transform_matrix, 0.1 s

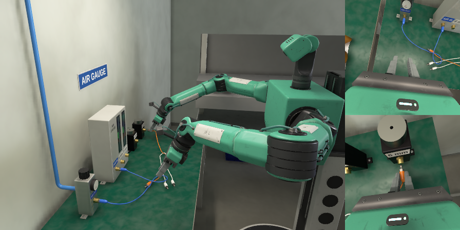R 785 -422 64, 53 -3 -85, -5 -100 0, 12. L 598 304 212, 53 -3 -85, -5 -100 1, 28. Camera 455 1135 734, 12 -93 -34, -99 -12 1
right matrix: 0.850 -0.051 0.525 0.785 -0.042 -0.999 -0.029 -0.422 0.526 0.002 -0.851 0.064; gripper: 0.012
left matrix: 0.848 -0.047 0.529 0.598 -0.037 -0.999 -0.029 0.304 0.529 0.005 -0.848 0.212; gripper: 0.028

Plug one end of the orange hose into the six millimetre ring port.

right matrix: 0.848 -0.051 0.527 0.798 -0.042 -0.999 -0.030 -0.423 0.528 0.003 -0.849 0.065; gripper: 0.000
left matrix: 0.847 -0.047 0.529 0.598 -0.037 -0.999 -0.029 0.304 0.530 0.005 -0.848 0.212
